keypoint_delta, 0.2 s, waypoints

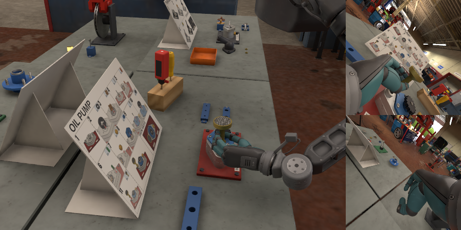R -89 268 1564, -1 100 0, -98 -1 -20, 13, tips 17 27 107, 17 67 108, 6 43 74, -10 41 66. L 147 534 771, -33 7 94, 94 0 33, 10, tips 16 -33 124, 24 -59 125, 7 -58 125, -10 -44 56. Base. Camera 655, 0 52 86, 100 -1 0

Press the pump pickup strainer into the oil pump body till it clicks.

R500500500 L499501500493502497512502504t501482494i499508497m499509496r500501500 B500499500
